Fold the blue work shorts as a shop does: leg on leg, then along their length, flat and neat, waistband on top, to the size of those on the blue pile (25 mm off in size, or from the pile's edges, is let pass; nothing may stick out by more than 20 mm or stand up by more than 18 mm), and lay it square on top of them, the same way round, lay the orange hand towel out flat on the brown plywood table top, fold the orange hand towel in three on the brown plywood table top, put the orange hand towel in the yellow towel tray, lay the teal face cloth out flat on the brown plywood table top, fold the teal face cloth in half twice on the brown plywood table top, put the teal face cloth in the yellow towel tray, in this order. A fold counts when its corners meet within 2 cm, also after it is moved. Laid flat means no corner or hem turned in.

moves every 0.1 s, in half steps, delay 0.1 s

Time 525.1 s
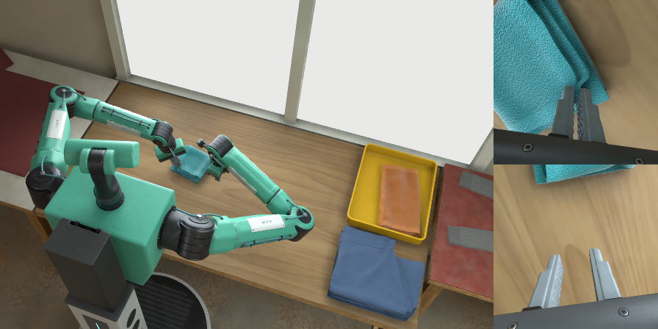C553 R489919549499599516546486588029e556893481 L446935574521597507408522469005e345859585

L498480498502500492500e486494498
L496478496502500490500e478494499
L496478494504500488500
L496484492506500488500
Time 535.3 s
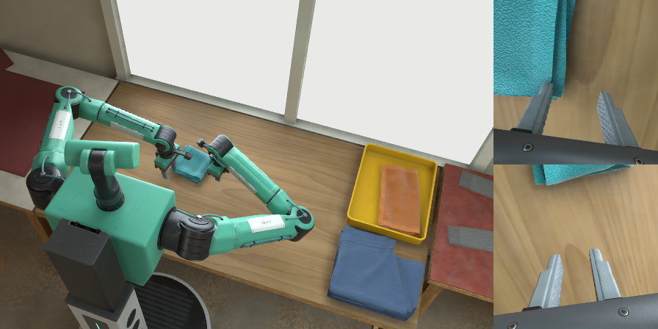C553 R489919549499599516546486588029e556893482 L438936564500600501452501412048e350861585

L500478498
L500472500500500498500
L500466502502500496500
L500462504506500494500
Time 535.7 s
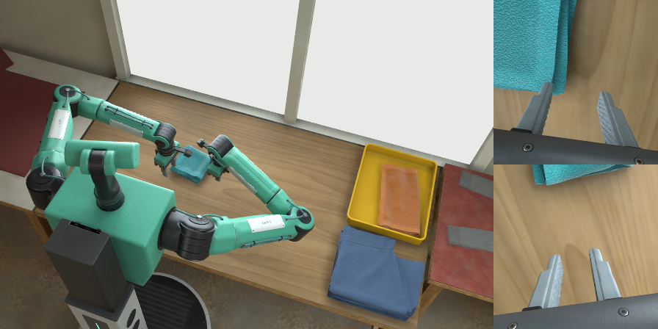C553 R489919549499599516546486588029e556893482 L439931565502600501452502412048e349858585

L500462506508500494500
L500468506508500494500
L500474504508500494500
L500482504
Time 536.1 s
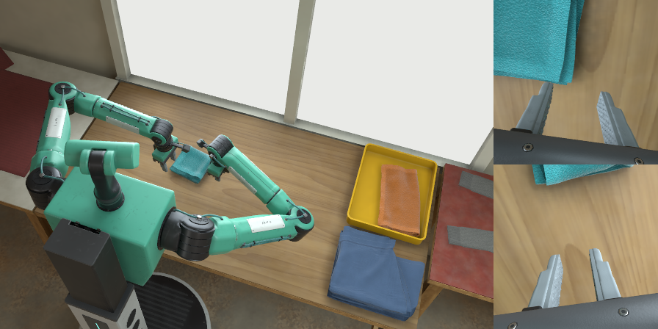C553 R489919549499599516546486588029e556893482 L439924566506600507453509412048e347854585

L500488502
hold
hold
hold
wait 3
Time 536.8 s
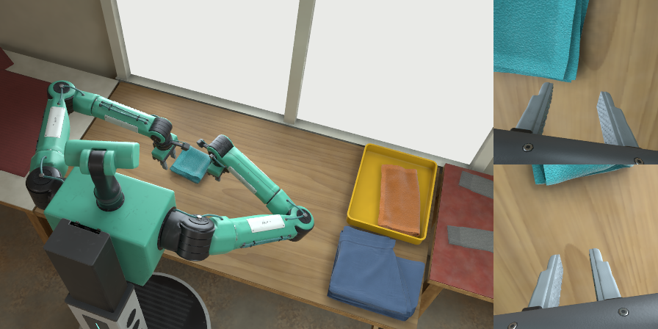C553 R489919549499599516546486588029e556893482 L439923566506600507453509412048e347854585

L498500498
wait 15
R494498500500500498503 L500498498502500498500
R488498504500500498508 L500498500502500498503e500494500
R478500509502500500500 L500500504502500498500
R470500513502500500509 L502500508502498496505
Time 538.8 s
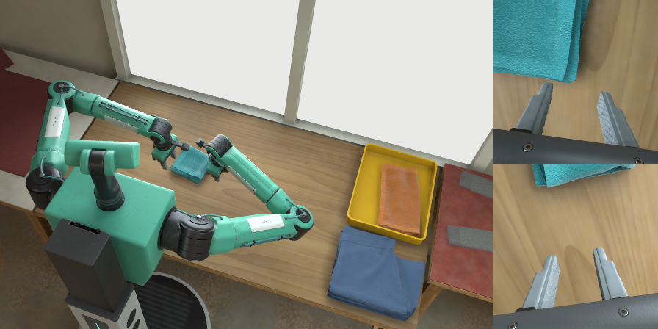C553 R487919550499599516546486588037e554893484 L439923567507599508453511412051e347853585

R461502519502500498500 L504502508502498496500
R455502523502500498509 L506500510504500494504
R455506523504498498500 L508500510504500494500
R457508521504500498509 L508502510504500494505
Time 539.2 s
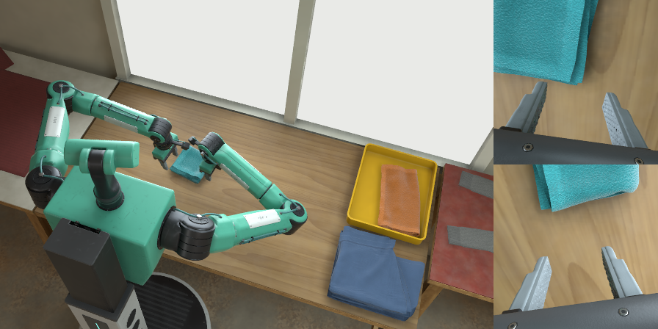C553 R479920555500598517546484588055e548896492 L441924569511599510454514413060e346854585

R463510521504500498500 L510504510504500494500
R465512519502500498505 L510506510504498494503
R469518519 L510510510
R472524517502500500500 L508516508502500496500
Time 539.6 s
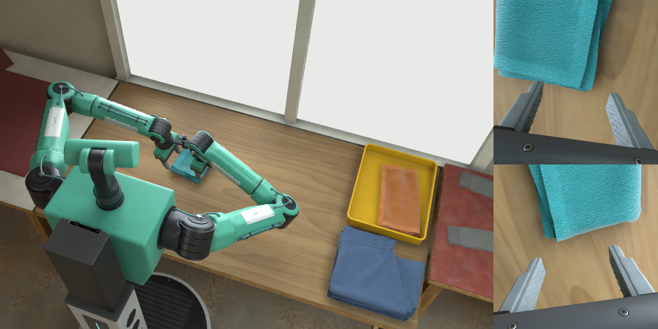C553 R471922559502598519545482587069e542899498 L443925571515598513455518412068e346855585

R478528511 L508520506
R484526508500500500503 L506518502
R490520504 L506512502
R494512502 L502508502
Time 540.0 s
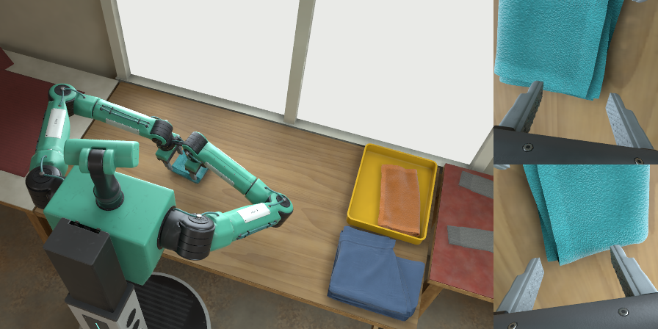C553 R467928562502598519545482587072e539901499 L444929573516598513455519413068e347858585

hold
L500500498
hold
hold
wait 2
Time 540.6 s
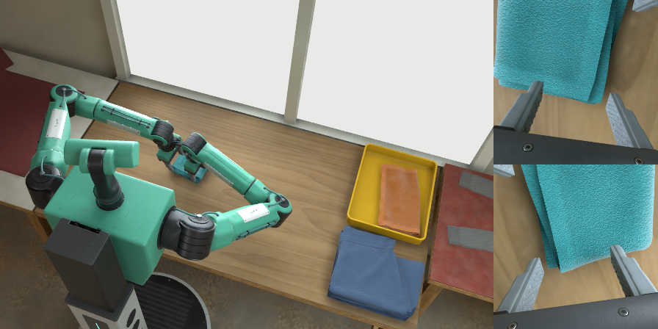C553 R467929562502598520545482587072e539902499 L445930573516598513455519413068e347858585

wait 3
R500502496 L498500498
R500504496 L498504496
R500510496 L498510496500500502500
R500516498502500500500 L500516498
R500522498 L500522498
